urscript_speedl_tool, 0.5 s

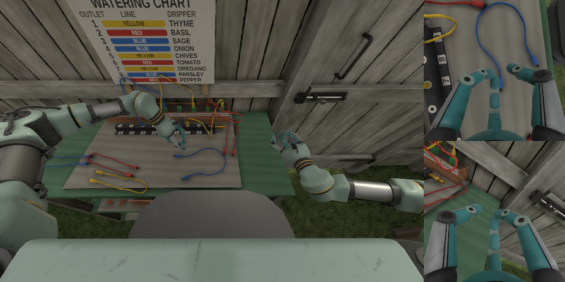R 299 471 380, -10 22 97, 100 1 10, 17, tips 0 -34 147, 8 4 147, -6 3 146. L -138 530 386, 47 87 -12, 31 -29 -91, 17, tips 0 34 147, 8 -4 147, -7 -3 145. Base. Head 0 53. Camera 632, 0 80 60, 100 0 0

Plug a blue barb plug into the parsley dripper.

speedl(in_tool([0.000, 0.001, 0.000, 0.00, 0.00, 0.00]), a=5) # right
rq_move(226) # right
set_thumb([0.000, 0.000, 0.000]) # right
set_index([0.000, 0.000, 0.000]) # right
set_middle([0.000, 0.000, 0.000]) # right
speedl(in_tool([-0.022, 0.002, 0.004, 0.27, -0.94, 0.60]), a=5) # left
rq_move(227) # left
set_thumb([0.000, 0.000, 0.000]) # left
set_index([0.000, 0.000, 0.000]) # left
set_middle([0.000, 0.000, 0.000]) # left
set_base([0.000, 0.000, 0.000])
set_head([0.00, 0.00])
